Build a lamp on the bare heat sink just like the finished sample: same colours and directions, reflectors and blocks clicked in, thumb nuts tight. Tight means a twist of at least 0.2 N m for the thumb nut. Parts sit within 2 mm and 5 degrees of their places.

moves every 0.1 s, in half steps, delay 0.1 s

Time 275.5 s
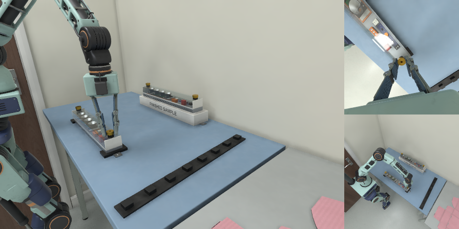C521 R446572406500600501598500522024e392447448

R500500500500526500500
R500500500500554500500e509508523
R500500500500582500500
R500500500500600500500
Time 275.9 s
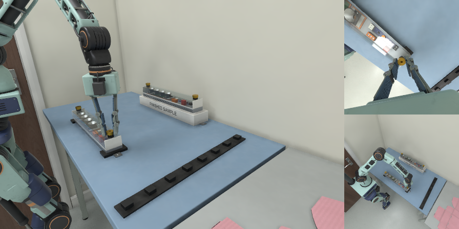C521 R446572406500600501600500494024e393448451

R500500500500610500500e514522538
R500500500499610502500
R501500498499612502500
R501500498500610500500
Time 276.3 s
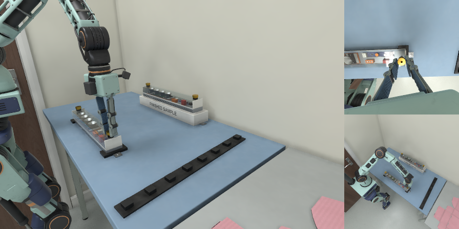C521 R446572406500600501570501429024e395451457

R501500498500612500500e514528533
R501500498500612500500
R501500498500610500500
R501500498500614500500e514532530
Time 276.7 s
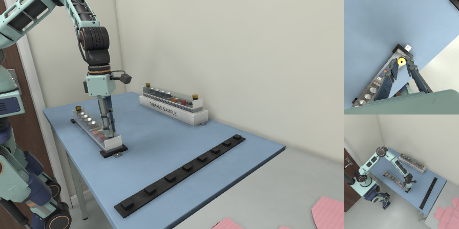C521 R446572406501600501494501400024e398457464

R499500497500612500500
R499500497500610500500
R499500497500612500500e512532525
R498500499500612500500
